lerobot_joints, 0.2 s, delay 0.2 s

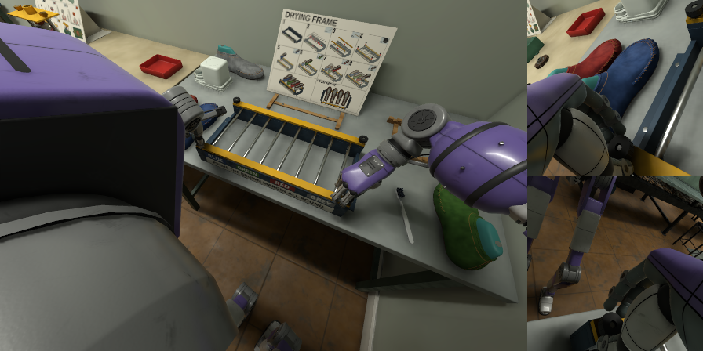R joints 94 13 -89 67 112 -87 -102, 432 17 91, 0 0 -100, -89 45 0, 27, tips 15 25 125, 24 67 125, 7 68 125, -10 41 63. L joints -5 43 23 127 13 -97 73, 313 475 91, 0 0 -100, -36 -93 0, 27, tips 15 -26 125, 24 -68 126, 6 -67 126, -10 -40 66. Torso joints 467. Base. Head 40 57. Camera 122 45 541, 41 35 -84, 65 -76 0
{"right_j1.pos": 94.0, "right_j2.pos": 12.9, "right_j3.pos": -89.4, "right_j4.pos": 67.2, "right_j5.pos": 112.2, "right_j6.pos": -86.8, "right_j7.pos": -102.1, "right_grip.pos": 29, "right_thumb_x.pos": 14.9, "right_thumb_y.pos": 25.0, "right_thumb_z.pos": 124.6, "right_index_x.pos": 24.4, "right_index_y.pos": 67.0, "right_index_z.pos": 125.4, "right_middle_x.pos": 6.6, "right_middle_y.pos": 68.1, "right_middle_z.pos": 125.2, "right_ring_x.pos": -9.9, "right_ring_y.pos": 40.5, "right_ring_z.pos": 62.8, "left_j1.pos": -4.7, "left_j2.pos": 43.2, "left_j3.pos": 23.4, "left_j4.pos": 127.5, "left_j5.pos": 13.3, "left_j6.pos": -96.6, "left_j7.pos": 72.9, "left_grip.pos": 28, "left_thumb_x.pos": 14.7, "left_thumb_y.pos": -25.7, "left_thumb_z.pos": 124.7, "left_index_x.pos": 23.5, "left_index_y.pos": -67.5, "left_index_z.pos": 125.8, "left_middle_x.pos": 6.4, "left_middle_y.pos": -67.3, "left_middle_z.pos": 125.7, "left_ring_x.pos": -9.8, "left_ring_y.pos": -40.3, "left_ring_z.pos": 65.6, "t1.pos": 467.0, "forward.pos": 0.0, "left.pos": 0.0, "turn_left.pos": 0.0, "pan.pos": 40.2, "tilt.pos": 57.3}

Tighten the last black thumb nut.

{"right_j1.pos": 94.0, "right_j2.pos": 13.1, "right_j3.pos": -89.4, "right_j4.pos": 67.6, "right_j5.pos": 112.1, "right_j6.pos": -86.4, "right_j7.pos": -101.3, "right_grip.pos": 22, "right_thumb_x.pos": 14.9, "right_thumb_y.pos": 26.3, "right_thumb_z.pos": 124.4, "right_index_x.pos": 23.4, "right_index_y.pos": 62.0, "right_index_z.pos": 125.4, "right_middle_x.pos": 6.6, "right_middle_y.pos": 63.1, "right_middle_z.pos": 125.2, "right_ring_x.pos": -9.9, "right_ring_y.pos": 40.5, "right_ring_z.pos": 65.8, "left_j1.pos": -5.1, "left_j2.pos": 43.4, "left_j3.pos": 23.7, "left_j4.pos": 127.5, "left_j5.pos": 13.7, "left_j6.pos": -95.9, "left_j7.pos": 72.2, "left_grip.pos": 7, "left_thumb_x.pos": 14.7, "left_thumb_y.pos": -27.9, "left_thumb_z.pos": 124.7, "left_index_x.pos": 23.5, "left_index_y.pos": -59.8, "left_index_z.pos": 125.8, "left_middle_x.pos": 6.4, "left_middle_y.pos": -61.3, "left_middle_z.pos": 125.7, "left_ring_x.pos": -9.8, "left_ring_y.pos": -40.3, "left_ring_z.pos": 65.7, "t1.pos": 466.9, "forward.pos": 0.0, "left.pos": 0.0, "turn_left.pos": 0.0, "pan.pos": 40.2, "tilt.pos": 57.3}
